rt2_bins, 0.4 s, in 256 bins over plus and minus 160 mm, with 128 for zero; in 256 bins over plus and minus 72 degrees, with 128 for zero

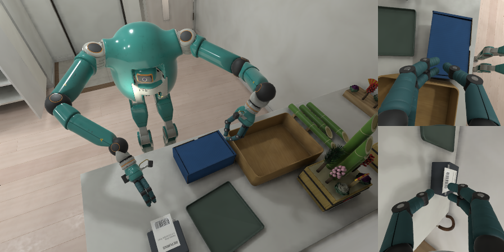R 758 -134 107, 81 28 -51, 48 18 86, 26, tips 0 -22 145, 12 21 146, -12 21 146. L 619 244 185, 5 -52 -85, -98 -20 7, 6, tips 0 12 146, 12 -11 146, -12 -11 147. Base. Camera 1093 -94 897, -61 21 -76, 31 95 1

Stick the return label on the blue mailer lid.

0 140 132 118 128 128 128 202 128 128 128 128 128 128 128 128 128 128 128 128 128 128 128 243 128 128 128 128 128 128 128 128 128 128 128 128
